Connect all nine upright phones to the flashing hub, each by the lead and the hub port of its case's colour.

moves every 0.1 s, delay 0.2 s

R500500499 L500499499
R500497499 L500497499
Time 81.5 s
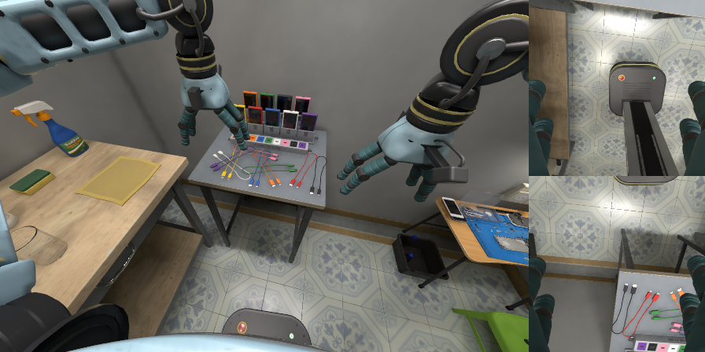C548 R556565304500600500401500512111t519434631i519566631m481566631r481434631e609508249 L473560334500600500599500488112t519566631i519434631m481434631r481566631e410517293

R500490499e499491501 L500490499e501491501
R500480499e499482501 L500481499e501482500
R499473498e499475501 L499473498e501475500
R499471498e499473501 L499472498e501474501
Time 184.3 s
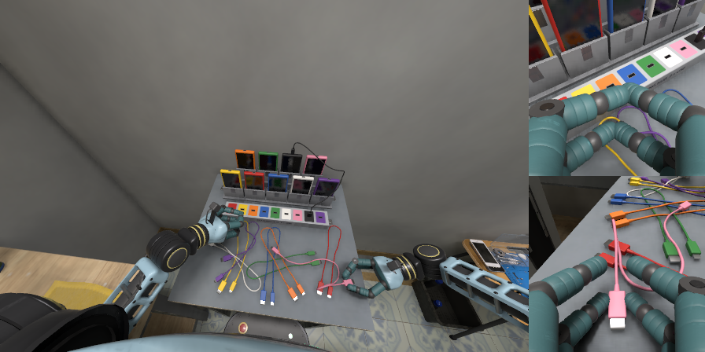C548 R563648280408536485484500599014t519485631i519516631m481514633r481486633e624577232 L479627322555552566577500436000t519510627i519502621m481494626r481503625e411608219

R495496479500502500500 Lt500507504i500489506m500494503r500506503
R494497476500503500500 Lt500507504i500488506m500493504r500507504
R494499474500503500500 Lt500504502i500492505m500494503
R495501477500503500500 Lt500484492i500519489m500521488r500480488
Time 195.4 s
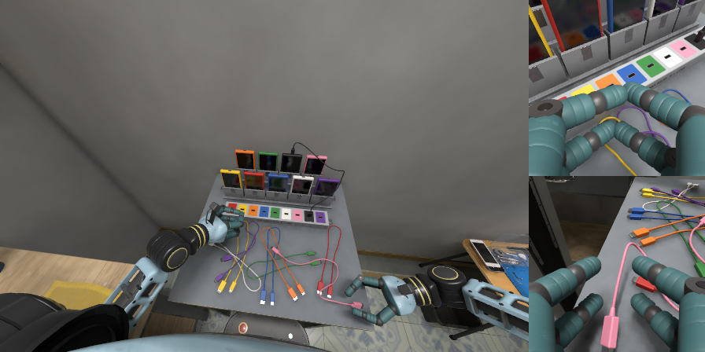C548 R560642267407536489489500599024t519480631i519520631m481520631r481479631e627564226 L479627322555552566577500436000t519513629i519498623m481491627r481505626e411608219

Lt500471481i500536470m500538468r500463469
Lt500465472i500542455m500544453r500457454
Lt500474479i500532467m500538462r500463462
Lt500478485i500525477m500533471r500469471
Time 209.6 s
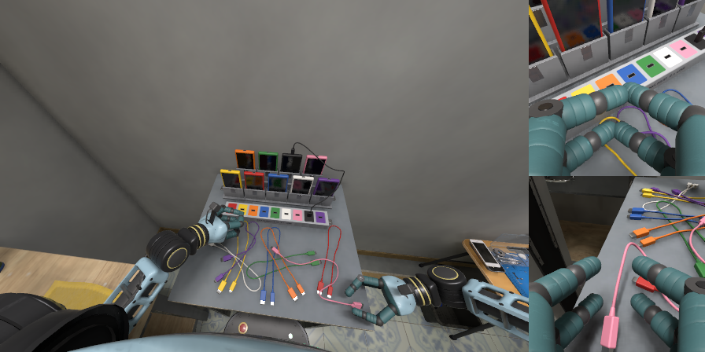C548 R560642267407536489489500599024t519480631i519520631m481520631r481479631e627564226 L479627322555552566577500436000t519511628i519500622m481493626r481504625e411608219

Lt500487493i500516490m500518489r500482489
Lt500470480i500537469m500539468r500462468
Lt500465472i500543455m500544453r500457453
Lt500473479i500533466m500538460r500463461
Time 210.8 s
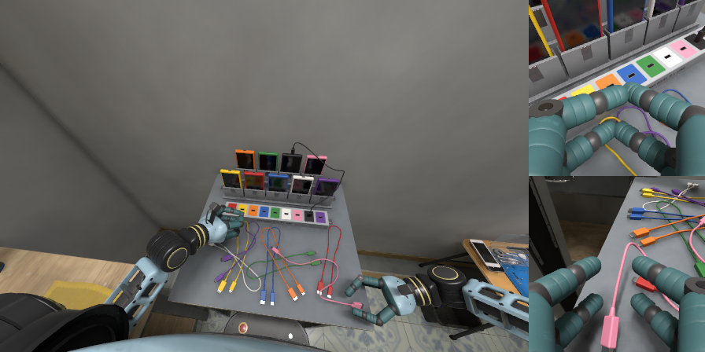C548 R560642267407536489489500599024t519480631i519520631m481520631r481479631e627564226 L479627322555552566577500436000t519512629i519499622m481492626r481505625e411608219

Lt500484492i500519488m500522487r500479487
Lt500468478i500538465m500540464r500460464
Lt500466473i500541457m500541455r500460455
Lt500474481i500531469m500536463r500465464
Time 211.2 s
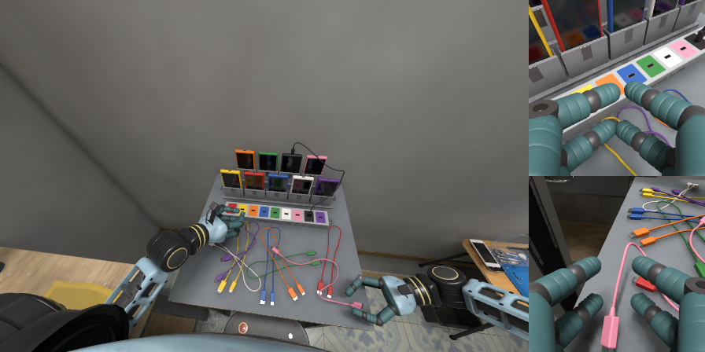C548 R560642267407536489489500599024t519480631i519520631m481520631r481479631e627564226 L479627322555552566577500436000t519509627i519501622m481494626r481504625e411608219

Lt500479486i500525478m500531471r500470472
Lt500484491i500518486m500525480r500477481
Lt500490495i500512492m500518487r500483488
Lt500496498i500504497m500511493r500491494
Lt500502501i500496502m500503499r500499499
Lt500507504i500488506m500494503r500508504
Lt500507504i500488506m500493504
Lt500502502i500494504m500497502r500503502
Lt500482491i500522487m500523486r500477486
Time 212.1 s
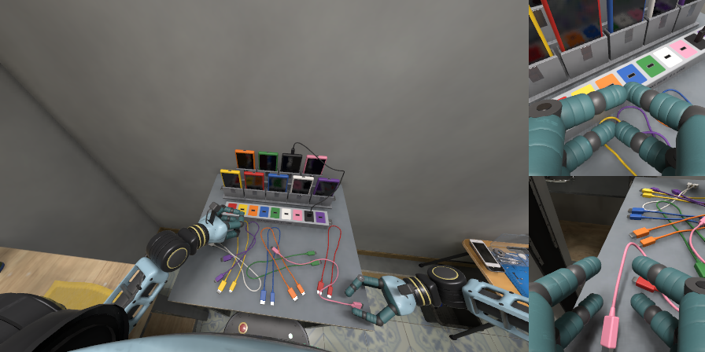C548 R560642267407536489489500599024t519480631i519520631m481520631r481479631e627564226 L479627322555552566577500436002t519514630i519496624m481491627r481507626e411608219

Lt500467477i500540465m500541463r500460463
Lt500466473i500541456m500541454r500460455
Lt500473479i500533466m500537461r500465462
Lt500478485i500526477m500532471r500470472
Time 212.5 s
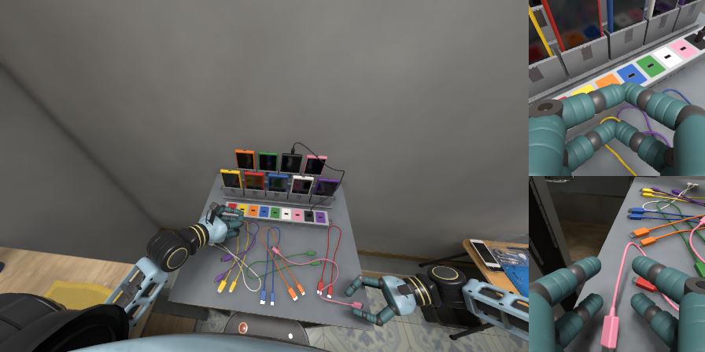C548 R560642267407536489489500599024t519480631i519520631m481520631r481479631e627564226 L479627322555552566577500436000t519509627i519501622m481494626r481503625e411608219

Lt500483489i500520484m500526478r500476480
Lt500488494i500513491m500519486r500483488
Lt500494498i500505497m500512493r500490494
Lt500500501i500497502m500504499r500498500
Lt500507503i500489505m500495503r500507504
Lt500507503i500488505m500494503r500508504
Lt500504502i500493503m500497501r500504502
Lt500484491i500520486m500523485r500478485
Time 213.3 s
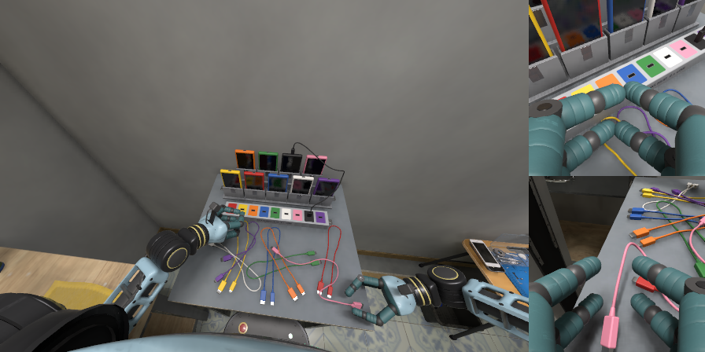C548 R560642267407536489489500599024t519480631i519520631m481520631r481479631e627564226 L479627322555552566577500436005t519515630i519494626m481490628r481508627e411608219

Lt500468478i500539465m500540464r500460463
Lt500466473i500541457m500541456r500460455
Lt500475481i500530470m500536464r500465464
Lt500479486i500524479m500531473r500471473
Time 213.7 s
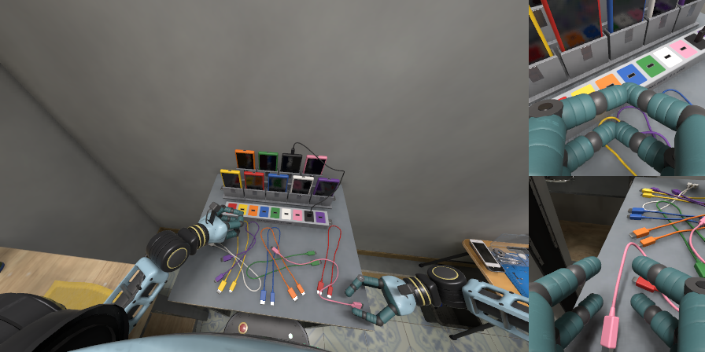C548 R560642267407536489489500599024t519480631i519520631m481520631r481479631e627564226 L479627322555552566577500436000t519510627i519502621m481494626r481503625e411608219

Lt500485491i500517486m500524481r500477481
Lt500490495i500511493m500517488r500484488
Lt500496499i500503499m500510495r500491495
Lt500502502i500495503m500501500r500499500
Lt500508504i500487506m500493504r500508504
Li500488506r500507504
Lt500500501i500497503m500500501r500501501
Lt500480489i500524485m500525483r500475483
Lt500466477i500541463m500542461r500459461
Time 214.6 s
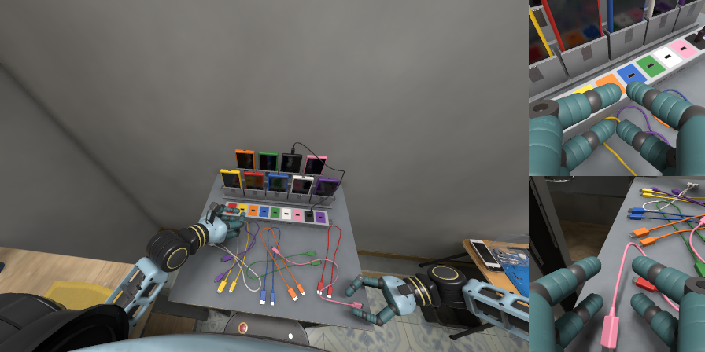C548 R560642267407536489489500599024t519480631i519520631m481520631r481479631e627564226 L479627322555552566577500436009t519517631i519492626m481488629r481510628e411608219

Lt500467474i500540458m500540456r500460456
Lt500474481i500532468m500535464r500465464
Lt500479486i500525478m500530473r500471474
Lt500484490i500519485m500524480r500477481
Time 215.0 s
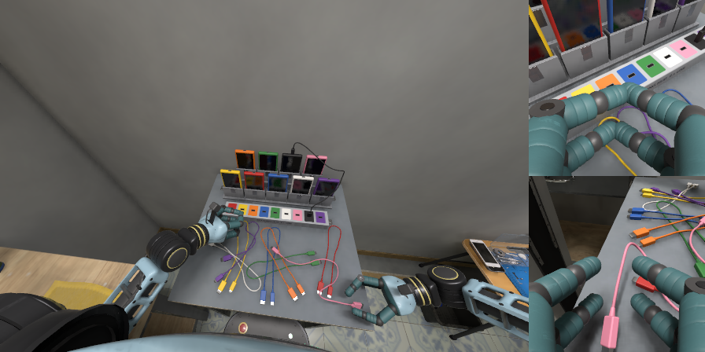C548 R560642267407536489489500599024t519480631i519520631m481520631r481479631e627564226 L479627322555552566577500436000t519510627i519502622m481493626r481503624e411608219

Lt500489494i500512491m500517487r500484488
Lt500495498i500504497m500510494r500491495
Lt500501501i500496502m500502500r500500501
Lt500508504i500488506m500493504r500508505
hold
Lt500497499i500502500m500505498r500496498
Lt500477487i500527480m500529479r500472478
Lt500465474i500542458m500543457r500458456
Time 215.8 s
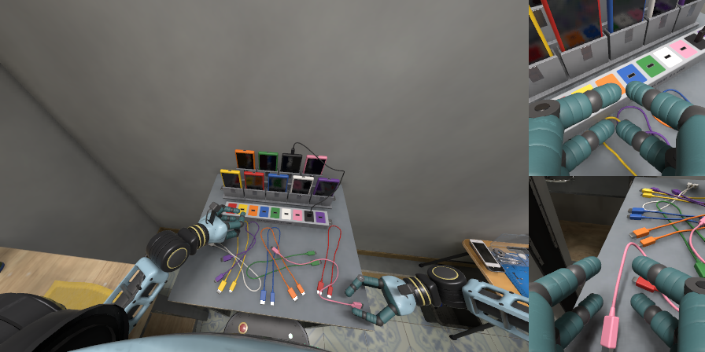C548 R560642267407536489489500599024t519480631i519520631m481520631r481479631e627564226 L479627322555552566577500436009t519517631i519492627m481488629r481509628e411608219

Lt500470476i500536460m500539457r500462457
Lt500476482i500530470m500534466r500467466
Lt500481487i500523479m500529474r500472475
Lt500486492i500517487m500523483r500479483
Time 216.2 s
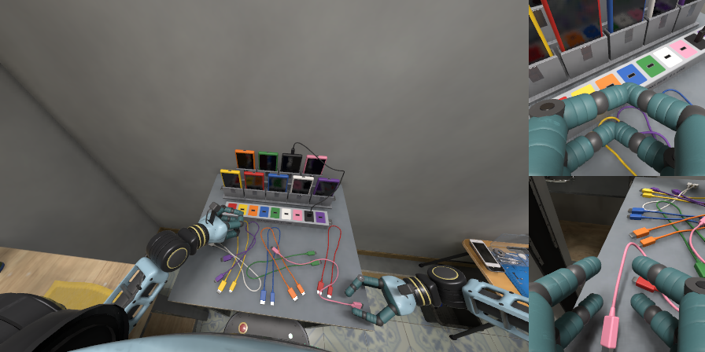C548 R560642267407536489489500599024t519480631i519520631m481520631r481479631e627564226 L479627322555552566577500436000t519510627i519501622m481494626r481504625e411608219

Lt500491496i500509493m500516490r500486490
Lt500497500i500501499m500508496r500493496
Lt500503502i500494503m500500501r500501501
Lt500508504i500488506m500493504r500507504
Lt500507503
Lt500494497i500507497m500509495r500491495
Lt500474485i500531476m500532475r500468475
Lt500463471i500543454m500543452r500457453
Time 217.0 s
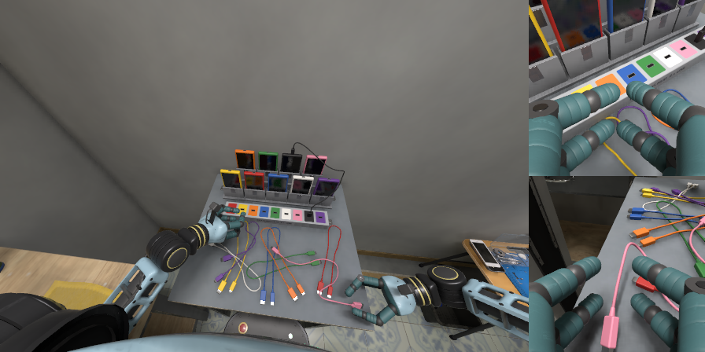C548 R560642267407536489489500599024t519480631i519520631m481520631r481479631e627564226 L479627322555552566577500436009t519517631i519492627m481489629r481509628e411608219

Lt500472477i500535462m500538458r500463459
Lt500477484i500528474m500533468r500468469
Lt500482488i500521482m500528476r500474477
Lt500487493i500515489m500521484r500480485
Lt500493497i500508495m500514491r500487492
